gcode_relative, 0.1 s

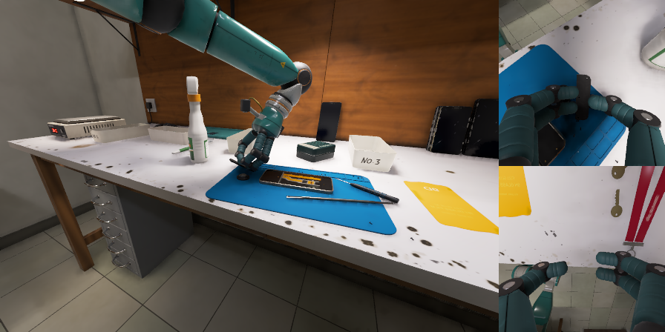R 488 -232 838, 1 -2 -100, 25 -97 3, 35, tips 0 -27 129, 12 26 130, -12 26 130. L 500 302 773, -50 32 -81, 56 83 -2, 12, tips 0 17 129, 12 -12 131, -12 -13 131. Base. Head 34 21. Camera 169 52 926, 77 53 -35, 56 -83 0

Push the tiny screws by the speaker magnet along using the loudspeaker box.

T1 G91 G1 X0.0 Y0.0 Z0.0 A0.0 B0.0 C0.0 S35.5
T2 G91 G1 X1.7 Y-1.3 Z-0.1 A0.0 B0.0 C0.0 S9.9
